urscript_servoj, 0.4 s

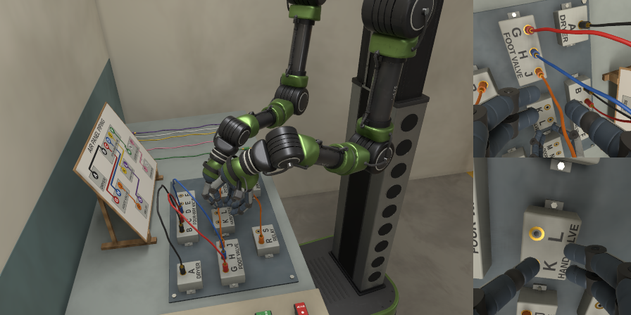R joints -36 8 94 -15 -63 -145, 500 72 89, -1 15 -99, -100 -10 0, 23, tips 0 -20 146, 12 19 147, -12 20 147. L joints 17 -3 123 40 -75 144, 522 246 221, 27 -21 -94, 85 -41 34, 23, tips 0 20 145, 12 -19 147, -12 -19 147. Torso joints 724. Base. Camera 684 941 822, -23 -81 -54, -95 30 -6
servoj([-0.6255, 0.1362, 1.6338, -0.2599, -1.0995, -2.5224]) # right
rq_move(209) # right
set_thumb([0.000, -0.020, 0.146]) # right
set_index([0.012, 0.019, 0.147]) # right
set_middle([-0.012, 0.020, 0.147]) # right
servoj([0.3024, -0.0508, 2.1468, 0.7056, -1.3022, 2.5095]) # left
rq_move(209) # left
set_thumb([0.000, 0.020, 0.145]) # left
set_index([0.012, -0.019, 0.147]) # left
set_middle([-0.012, -0.019, 0.147]) # left
set_torso([0.724])
set_base([0.000, 0.000, 0.0000])

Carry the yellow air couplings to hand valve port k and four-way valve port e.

servoj([-0.6165, 0.1360, 1.6400, -0.3929, -1.3609, -2.5612]) # right
rq_move(210) # right
set_middle([-0.012, 0.019, 0.147]) # right
servoj([0.0934, 0.1177, 2.1276, 0.5667, -1.3035, 2.3752]) # left
set_thumb([0.000, 0.021, 0.146]) # left
set_index([0.012, -0.020, 0.147]) # left
